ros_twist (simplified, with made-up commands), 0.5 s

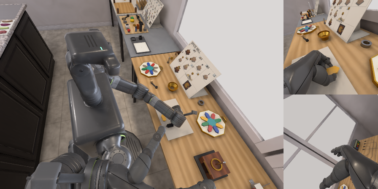R 142 -298 1436, 97 26 3, 26 -97 -2, 96, tips 15 -12 123, 21 106 124, 4 106 125, -13 107 122, -28 104 102. L 520 -31 847, 46 -9 -88, -20 -98 0, 11, tips 15 -29 124, 16 -65 126, 6 -43 68, -10 -40 61, -21 -40 55. Base. Camera 41 -303 1695, 27 51 -82, 92 -38 6

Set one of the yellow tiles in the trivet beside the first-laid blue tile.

right_twist: {linear: {x: 0.000, y: 0.001, z: 0.000}, angular: {x: 0.00, y: 0.00, z: 0.00}}
right_gripper: {position: 0.096}
right_thumb: {thumb_x: 0.000, thumb_y: 0.000, thumb_z: 0.000}
right_index: {index_x: 0.000, index_y: 0.000, index_z: 0.000}
right_middle: {middle_x: 0.000, middle_y: 0.000, middle_z: 0.000}
right_ring: {ring_x: 0.000, ring_y: 0.000, ring_z: 0.000}
right_little: {little_x: 0.000, little_y: 0.000, little_z: 0.000}
left_twist: {linear: {x: 0.008, y: 0.131, z: 0.100}, angular: {x: 0.00, y: -0.01, z: -0.20}}
left_gripper: {position: 0.000}
left_thumb: {thumb_x: 0.000, thumb_y: 0.000, thumb_z: 0.000}
left_index: {index_x: 0.000, index_y: 0.001, index_z: -0.002}
left_middle: {middle_x: 0.000, middle_y: -0.002, middle_z: -0.009}
left_ring: {ring_x: 0.000, ring_y: -0.002, ring_z: -0.005}
left_little: {little_x: -0.001, little_y: -0.002, little_z: -0.007}
cmd_vel: {linear: {x: 0.000, y: 0.000}, angular: {z: 0.000}}
